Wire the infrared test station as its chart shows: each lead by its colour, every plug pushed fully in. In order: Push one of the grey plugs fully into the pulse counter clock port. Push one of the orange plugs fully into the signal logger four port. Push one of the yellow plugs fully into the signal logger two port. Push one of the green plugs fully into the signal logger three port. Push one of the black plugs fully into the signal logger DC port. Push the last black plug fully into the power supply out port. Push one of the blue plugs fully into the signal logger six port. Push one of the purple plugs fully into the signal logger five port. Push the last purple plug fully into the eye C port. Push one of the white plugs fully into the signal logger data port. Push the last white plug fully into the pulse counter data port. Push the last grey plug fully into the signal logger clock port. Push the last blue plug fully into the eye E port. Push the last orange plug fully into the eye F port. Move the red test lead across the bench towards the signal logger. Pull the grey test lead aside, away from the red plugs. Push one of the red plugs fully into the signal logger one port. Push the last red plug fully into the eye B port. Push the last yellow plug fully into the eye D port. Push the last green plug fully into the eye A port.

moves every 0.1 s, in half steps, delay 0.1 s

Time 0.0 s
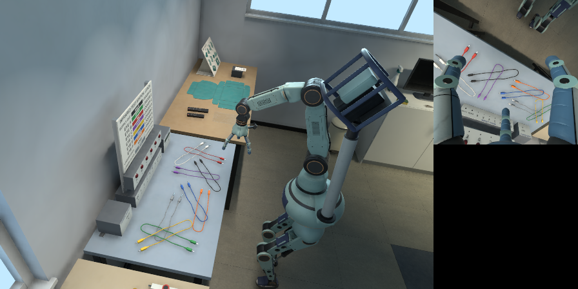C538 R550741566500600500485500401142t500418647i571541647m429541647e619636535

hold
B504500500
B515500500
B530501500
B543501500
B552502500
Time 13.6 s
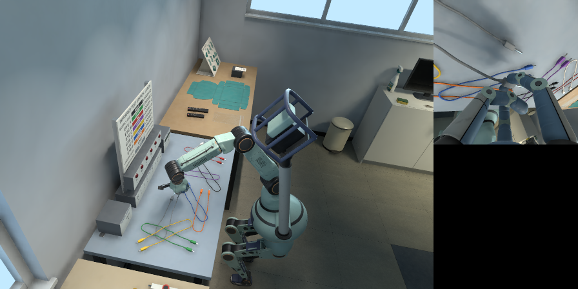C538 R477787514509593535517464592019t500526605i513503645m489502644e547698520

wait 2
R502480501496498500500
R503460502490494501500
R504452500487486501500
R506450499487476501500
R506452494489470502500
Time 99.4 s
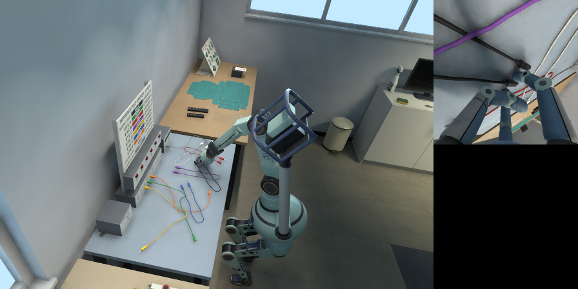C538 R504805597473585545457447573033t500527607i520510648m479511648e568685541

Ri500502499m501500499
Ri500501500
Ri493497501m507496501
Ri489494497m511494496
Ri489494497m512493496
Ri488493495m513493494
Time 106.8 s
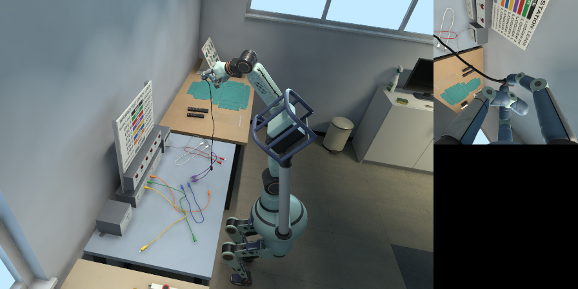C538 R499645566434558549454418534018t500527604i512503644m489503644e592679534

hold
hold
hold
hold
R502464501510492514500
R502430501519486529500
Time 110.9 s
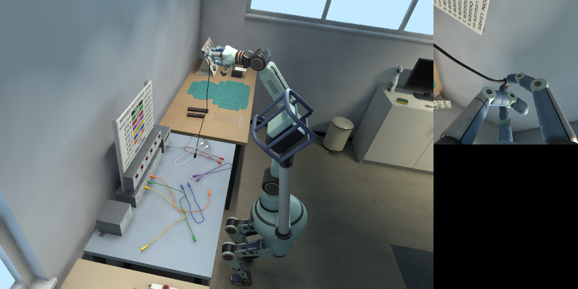C538 R499618567412517543484402508018t500527604i512503644m489503644e603678529

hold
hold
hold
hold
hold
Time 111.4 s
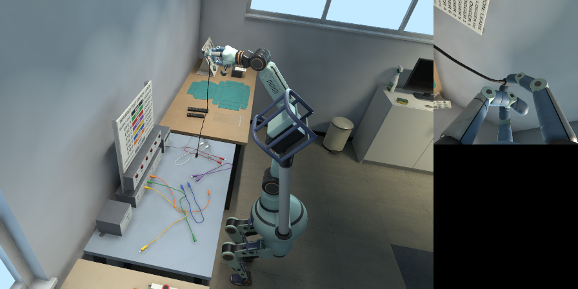C538 R499618567412517543484402508018t500527605i512503644m489503644e603678529

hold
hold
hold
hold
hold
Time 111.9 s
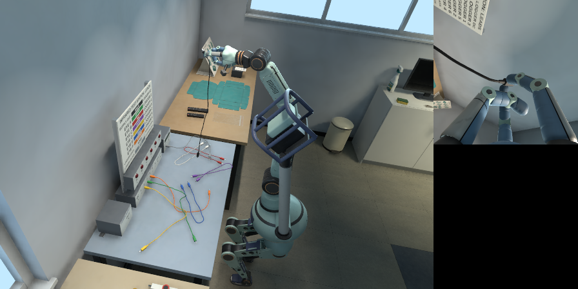C538 R499618567412517543484402508018t500527604i512503644m489503644e603678529

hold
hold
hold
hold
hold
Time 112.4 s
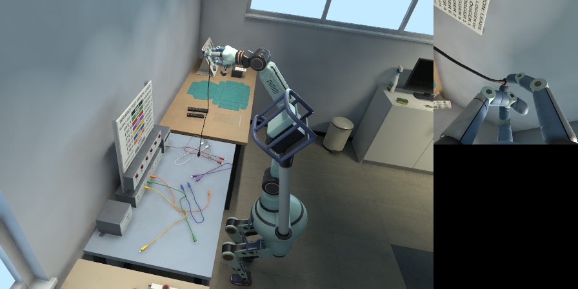C538 R499618567412518543484402508018t500527605i512503644m489503644e603678529

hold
R498504489500498500500
R496508473501492498500
R493512462502484494500
R492516457500478488500
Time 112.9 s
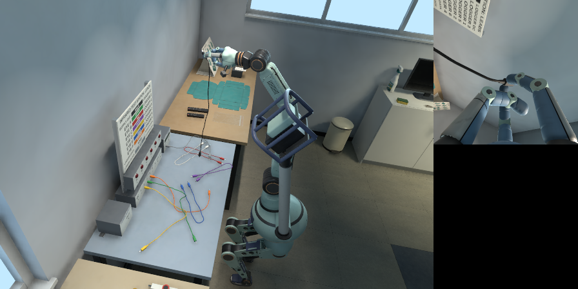C538 R498618565411518542484402507018t500527604i512503644m489503644e604678531

R491516454500476488500
R489516450501474491500
R490516446502472494500
R490520439502470494500
R487524428501470491500
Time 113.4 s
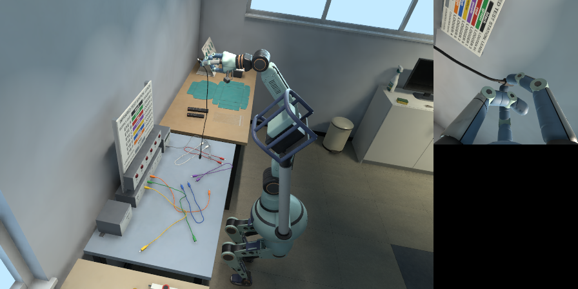C538 R496623551405525521475403501018t500527605i512503644m489503644e605678531

R485526416500466488500
R482530413499456487500
R481532407499448487500
R481530404498446489500
R481532404496446488500
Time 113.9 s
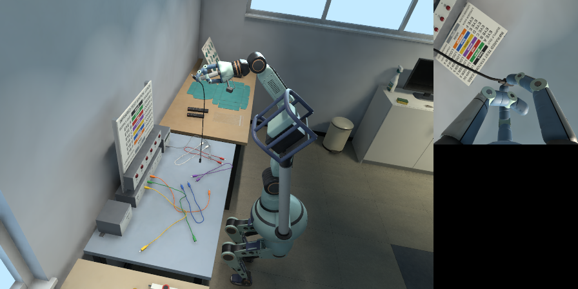C538 R492630531406534491467406491018t500527604i512503644m489503644e602678534

R480534402495448492500
R479536399493450500500
R482536398490456505500
R483536401490458508500
R482534405491460506500
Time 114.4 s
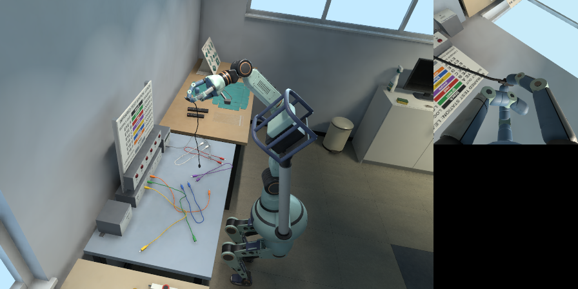C538 R487640503423537449470407479018t500527605i512503644m489503644e596678535

R482534410491462503500
R484530421492466502500
R487526432493468500500
R487522442492474502500
R489526447488478507500
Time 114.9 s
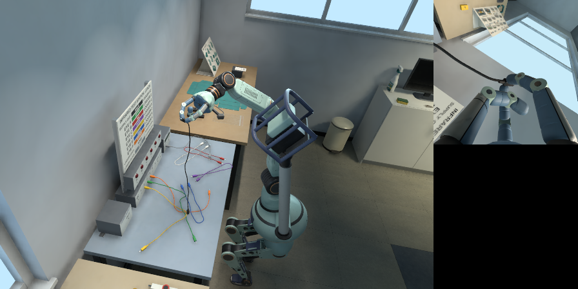C538 R483649476446529421481404478018t500527604i512503644m489503644e588679535

R487550446488480511500
R483576453490486512500
R484592495496498502500
R488596540505508489500
R492598561510514480500
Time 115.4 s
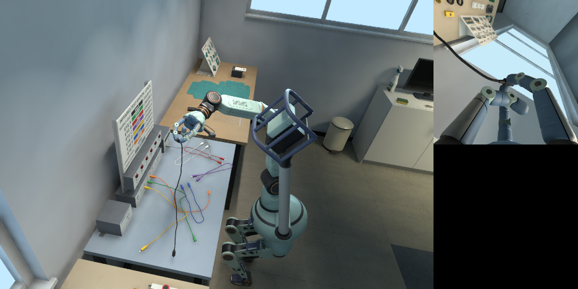C538 R479665465455519413490402483018t500527605i512503644m489503644e588679535

R490598560513518475500
R489598557516522472500
R487598553516522472500
R485598550515524469500
R480600546516526468500
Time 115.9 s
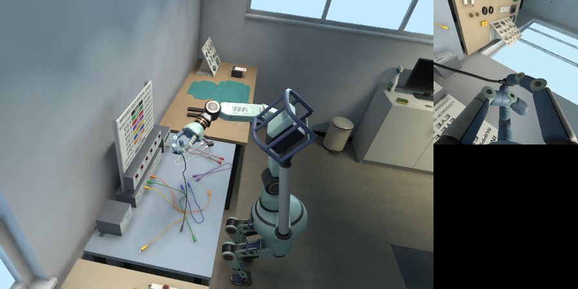C538 R476692481448539424466409477018t500527604i512503644m489503644e594678535

R475602539518528469500
R470604528519528470500
R464604519518530471500
R459604516519532474500
R459604512520532477500
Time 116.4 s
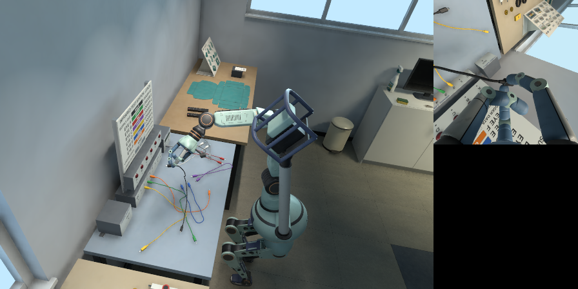C538 R469718491446562443438425477018t500527605i512503644m489503644e588679535

R460604510518532479500
R457606511518528483500
R455606511518522487500
R455608511516520494500
R457610511514524500500
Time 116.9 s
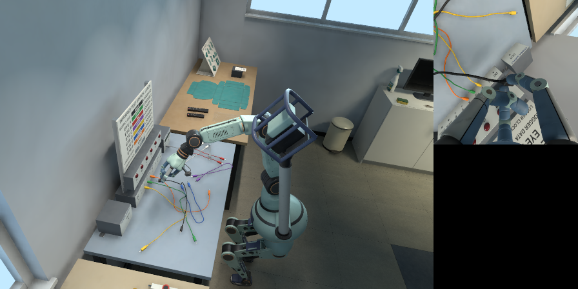C538 R457751495448581472419443486018t500527604i512503644m489503644e572683531

R459608509513532506500
R460606507510538506500
R455604507510538499500
R452602507513534491500
R450590508510522492500
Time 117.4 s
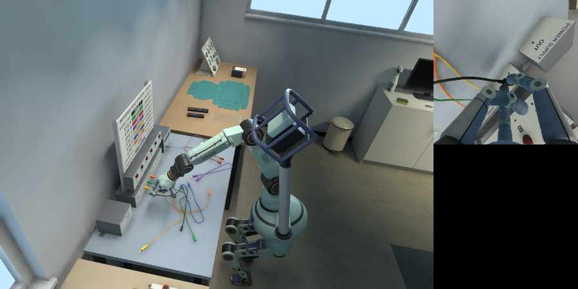C538 R444780499444583498417444505018t500527605i512503644m489503644e554692525

R451574509505512496500
R463548510
R475528505
R486514503499502502500
hold
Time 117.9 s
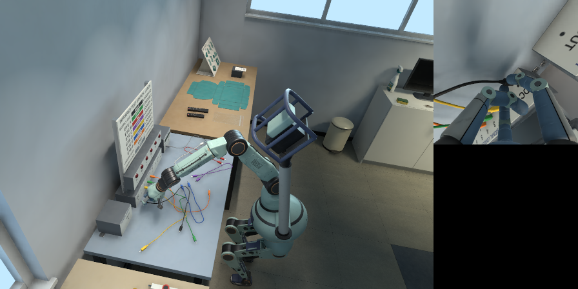C538 R433798501448585507416447511018t500527604i512503644m489503644e539704520

R497500501
R499500502
hold
R500500500
hold
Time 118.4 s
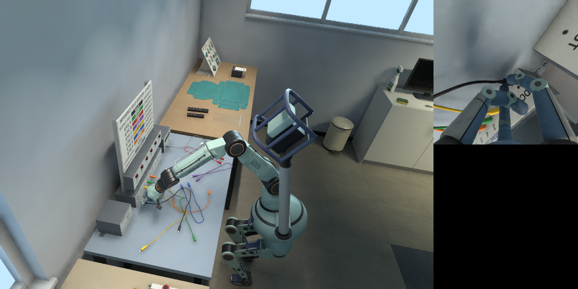C538 R432799501447585508416447512018t500527605i512503644m489503644e538705520

hold
R498498503502502501500
R495496508502502504500
R494496510500502504500
R495496511501502503500t500500501
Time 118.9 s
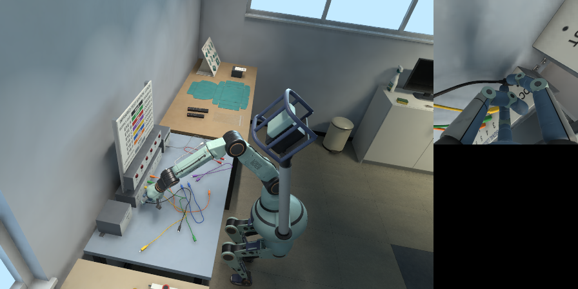C538 R432798502446584509417445513018t500527604i512503644m489503644e538705520

R496496507
R493498503t500500502
R492500502
R490500501
R491500499504500500500
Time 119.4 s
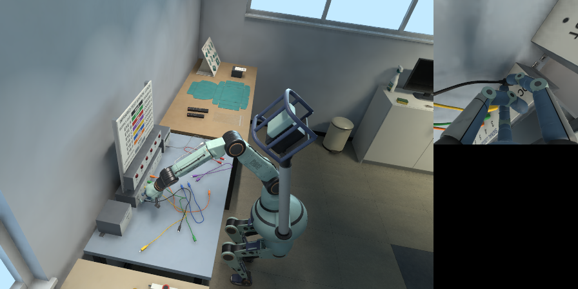C538 R430798504446583509418445513018t500527607i512503644m489503644e538705520

R489502498516500498500
R489504495540500493500
R490502494556500491500
R492500497523500498500
R494500506472502506500
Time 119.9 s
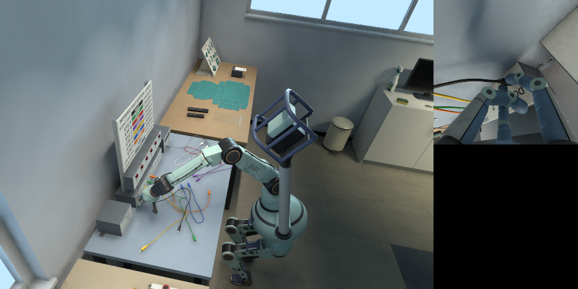C538 R428798503449580532415447498017t500527607i512501643m489500643e533712513

R497500512450502508500
R495500511454500509500
R493500503491500503500
R492500497529500495500
R491504492546500491500
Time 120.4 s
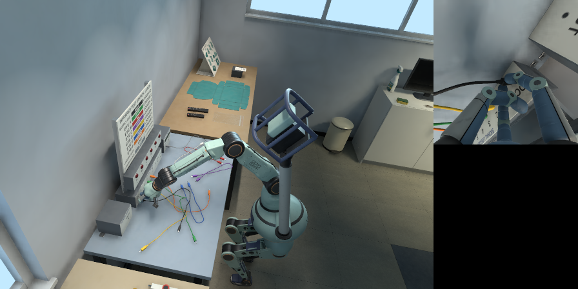C538 R428797504446583514418444511017t500527607i512499643m490499642e536707520

R492502495539500494500
R493502503494500501500
R496502509451500509500
R500498512457500508500
R502498504
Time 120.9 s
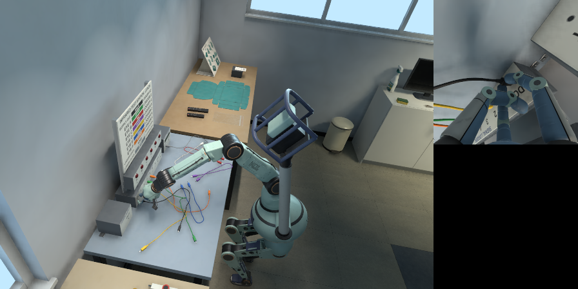C538 R427798504446583516417445509017t500527607i512499643m490498642e535708518

R501502498
hold
hold
hold
hold
hold
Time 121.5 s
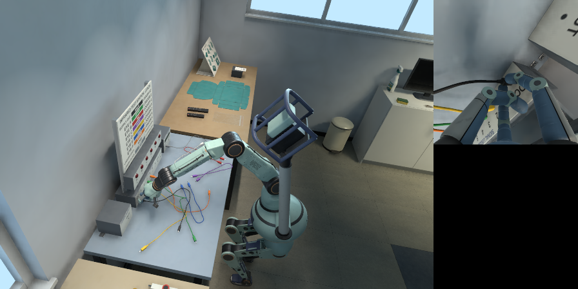C538 R428797504445583510418444513017t500527607i512500643m490500643e536707520

Rt500500498i507504499m493504499
hold
Rt500500499i507504499m493504499
Ri508506501m492506500
Rt500500502i502505503m496505503
Ri498504503m500504504
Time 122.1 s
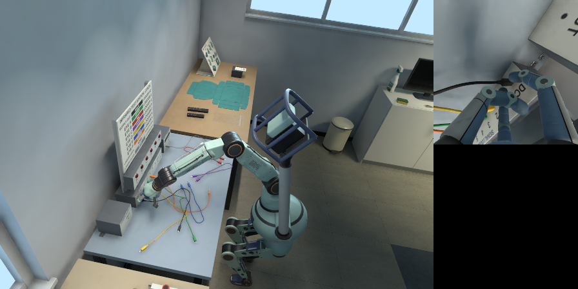C538 R427797504445583510418444513028t500527605i519505642m483504641e536707520

Rt500500502i496502503m504502503
Rm503501502
hold
Ri499500500m500501501
Ri499501500
hold
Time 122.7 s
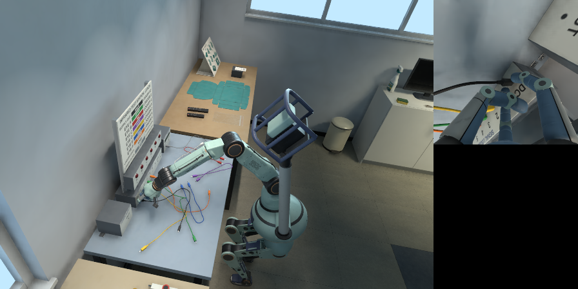C538 R428797504445583510418444513028t500527607i517509646m483509646e536707520

R503498499
R522492495498502496500
R539488494497502493500
R529490495
hold
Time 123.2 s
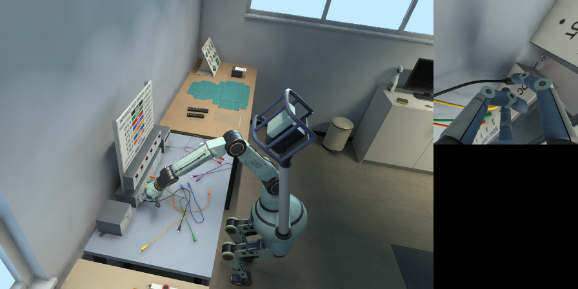C538 R432796503447585509417447514028t500527607i517510646m483510646e539704520

R500502500
hold
Ri492496501m508496501
hold
Ri493495500
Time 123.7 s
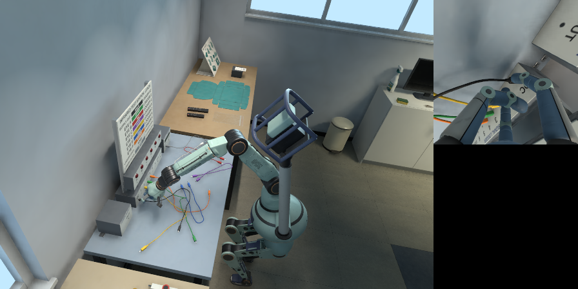C538 R433796503448585509416447514027t500527607i516509647m484509647e540703520

Ri494496499m506496499
hold
hold
hold
Rm501500500
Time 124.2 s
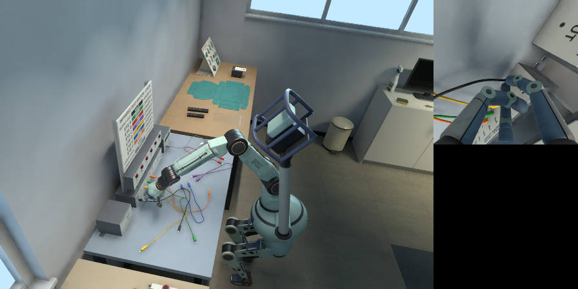C538 R433796503448585509416447514014t500527608i507504647m492504647e540703520

Rt500500498
hold
Rt500500499
Rt500500501
hold
Rt500500502
R497506501
R494510501t500500498
R493508500t500499497
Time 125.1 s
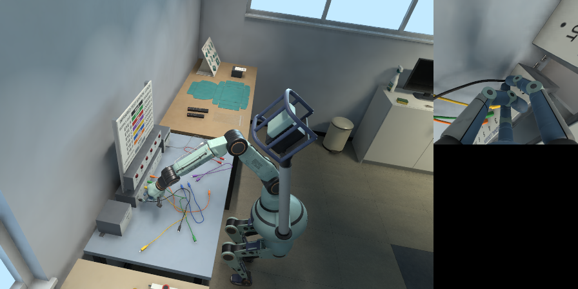C538 R433796503448585509416447514013t500527608i507504647m493504647e539704520

R490502501
R486498503i499502500m501502500
R483496504i499505501m502505500
R482496503t500500501i499510502m502510502
R482498503i499516503m502515502
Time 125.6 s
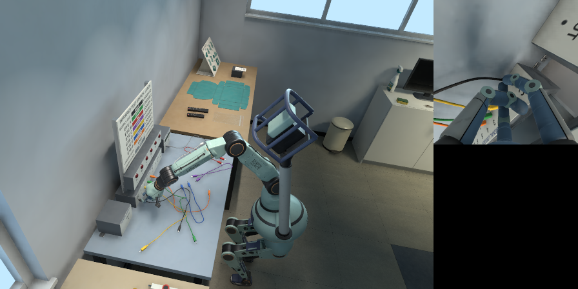C538 R431797503448585509416448515012t500526605i507498645m493498645e538705520

R482500503t500501502i501517504m500517504
hold
R484502502i499508502m500508502
Rt500500499i499512503m501512503
Rt500499497i499516503m501516503
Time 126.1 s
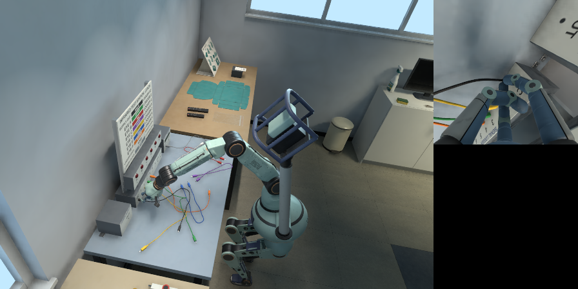C538 R430796504449585509416448514012t500527607i507499645m493499645e537706520

Rt500499498i501517504m498517505
R490504501i503518505m496519505
R506502499i505519505m495520505
R518498497
R507470507t500500502i499501500m501500500
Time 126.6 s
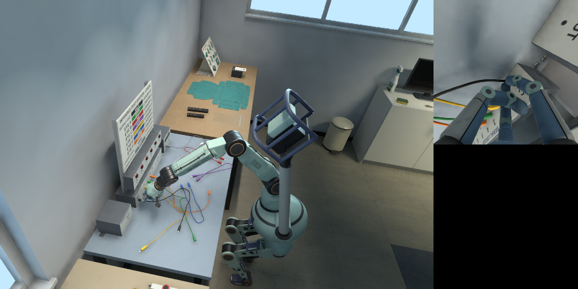C538 R432797503448585509416448514015t500526605i508506648m492507647e538705520

R491448518i497494497m502493498
R491462513t500501502m503489497
Ri498496498m502496498
R498498499t500500501
hold
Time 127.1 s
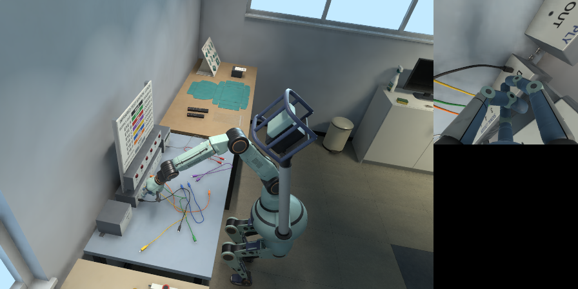C538 R432789506448585509416447514013t500527607i507504646m493503647e541702522

Rt500500499i508505500m493505500
Rt500500498
Rt500500498m493505500
Ri508505501m491505501
hold
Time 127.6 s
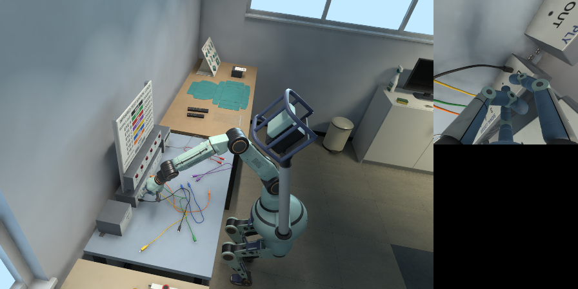C538 R432789506448585509416447514024t500527605i514508646m486508646e541702522

Rm495503500
Rt500500501
Rt500500502
Rt500500502
hold
Rt500500501
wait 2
R523492493502492497500
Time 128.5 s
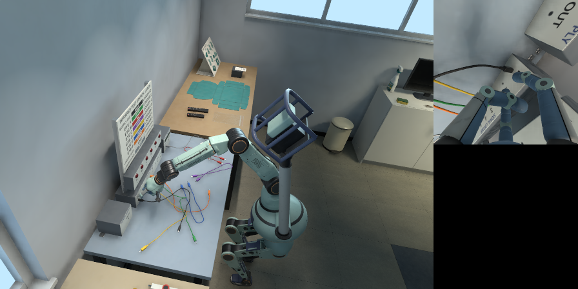C538 R432789506448585509416447514032t500527608i519511647m480512646e541702522

R547484485502482494500
R567480474503464488500
R576482463505446482500
R575486458505436482500
R571490455501432484500
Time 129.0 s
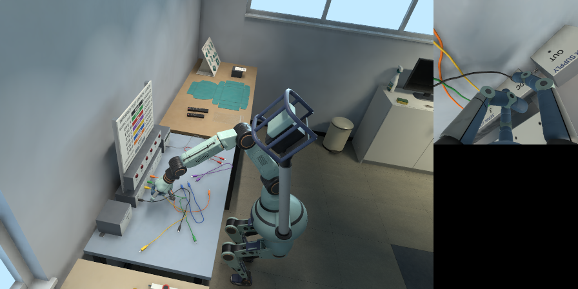C538 R447785498456590496412456484032t500527608i519511647m480512646e550695524

R568494453499430487500
R564498453497428491500
R562502452493426493500
R559508452489426498500
R556514453486428503500
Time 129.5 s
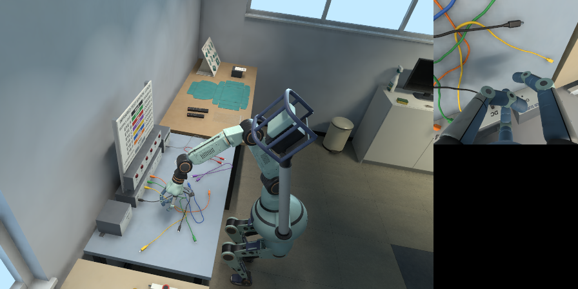C538 R466785485474592471437461433032t500527608i519511647m480512646e557690526

R552518455484428506500
R545526460483436508500
R535534468483446508500
R522534481488466504500
R511530490494486501500
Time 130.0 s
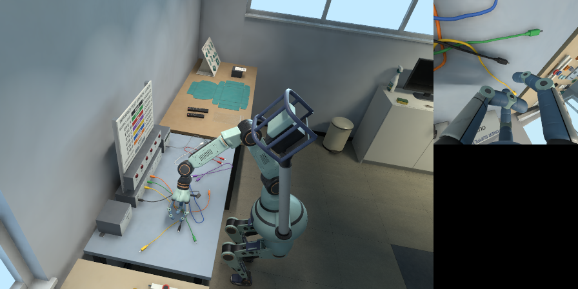C538 R478791474491585449486448416032t500527608i519511647m480512646e555691526

R505518496
R501506498500498500500
hold
hold
R509524504500506500500
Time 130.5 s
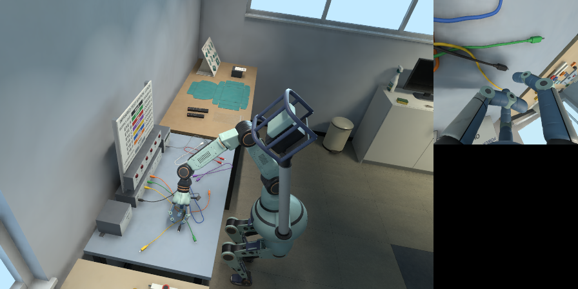C538 R479794473493585447489447416032t500527608i519511647m480512646e552693526

R517546504500512500500
R512548503
R504536500
R502526501
R502518501
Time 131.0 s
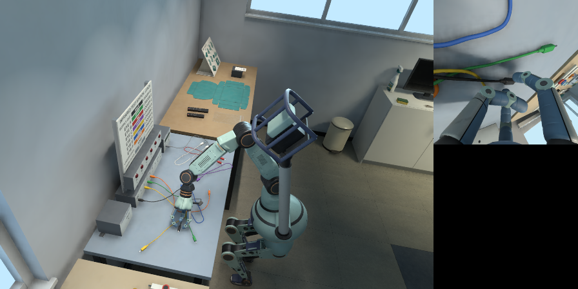C538 R481804473491585448485447417032t500527608i519511647m480512646e550694525

R500512500
hold
Ri501499500
R498504499m500499500
Rm499498501
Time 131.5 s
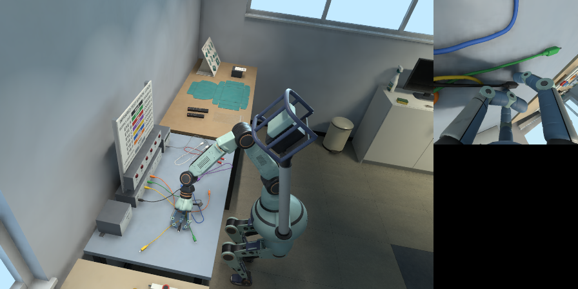C538 R481806473491585447485447417033t500527608i520512647m481512646e549695525

Ri502497499
Rm498497501
R502500501500504500500i501496499
R502496504500506500500
R501496503i498502501m499500500
Ri498503501m501501499
hold
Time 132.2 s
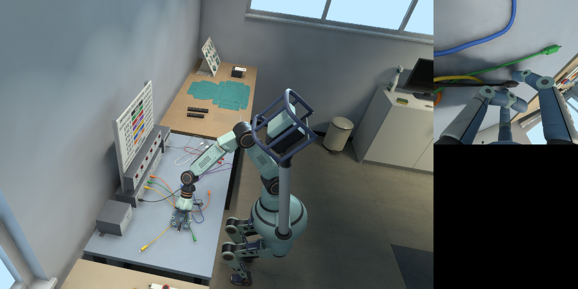C538 R481805474489584448483446417033t500527608i521509646m479510647e550695525

hold
Ri491494499m508496500
Ri489493497m511494497
Ri488493496m512494496
Ri488493494m512493494
